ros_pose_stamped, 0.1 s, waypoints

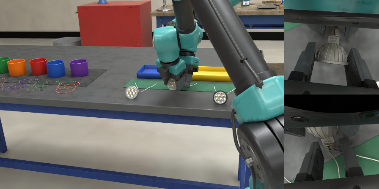R 682 -19 36, -21 31 -93, 91 41 -7, 30. L 661 29 56, 25 -31 -92, -94 -32 -15, 48. Camera -305 635 449, 84 -41 -36, -46 -89 -5
right_pose: {position: {x: 0.6823, y: -0.0191, z: 0.0363}, orientation: {x: -0.537, y: -0.821, z: -0.075, w: 0.179}}
right_gripper: {position: 0.0302}
left_pose: {position: {x: 0.6609, y: 0.0289, z: 0.0560}, orientation: {x: 0.787, y: -0.581, z: 0.197, w: 0.053}}
left_gripper: {position: 0.0484}

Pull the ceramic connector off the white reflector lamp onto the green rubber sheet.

right_pose: {position: {x: 0.6824, y: -0.0193, z: 0.0362}, orientation: {x: -0.538, y: -0.821, z: -0.072, w: 0.176}}
right_gripper: {position: 0.0000}
left_pose: {position: {x: 0.6606, y: 0.0292, z: 0.0558}, orientation: {x: 0.787, y: -0.582, z: 0.198, w: 0.053}}
left_gripper: {position: 0.0386}
